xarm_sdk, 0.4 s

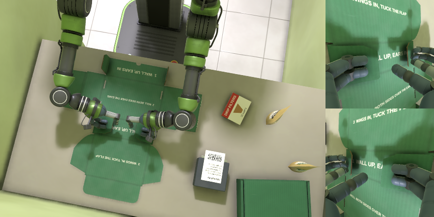R 631 -46 41, 28 53 -80, 19 -85 -50, 39, tips 0 -29 130, 12 28 131, -12 27 130. L 631 55 41, 29 -53 -79, -18 -85 50, 40, tips 0 29 129, 12 -28 131, -12 -27 130. Base. Camera 768 195 1383, -18 -4 -98, -19 98 0
right.set_servo_cartesian([631.3, -45.9, 40.7, -147.9, -19.9, 0.4])
right.set_gripper_position(266)
right.move_thumb(0.0, -29.2, 129.5)
right.move_index(11.5, 27.6, 130.6)
right.move_middle(-11.5, 27.1, 130.5)
left.set_servo_cartesian([631.3, 54.5, 40.9, 147.7, -20.0, 0.2])
left.set_gripper_position(267)
left.move_thumb(0.0, 29.2, 129.5)
left.move_index(11.5, -28.0, 130.6)
left.move_middle(-11.5, -27.2, 130.2)
base.move(0.0, 0.0, 0.0)

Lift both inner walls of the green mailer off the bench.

right.set_servo_cartesian([630.6, -110.2, 65.3, -169.8, -15.8, 0.1])
right.set_gripper_position(271)
right.move_thumb(0.0, -29.2, 129.1)
right.move_index(11.5, 26.9, 130.7)
right.move_middle(-11.5, 27.4, 130.8)
left.set_servo_cartesian([631.8, 104.6, 65.4, 165.4, -17.3, -0.1])
left.move_thumb(0.0, 28.8, 130.1)
left.move_index(11.5, -27.8, 130.5)
left.move_middle(-11.5, -27.9, 130.6)
base.move(0.1, -0.1, 0.0)
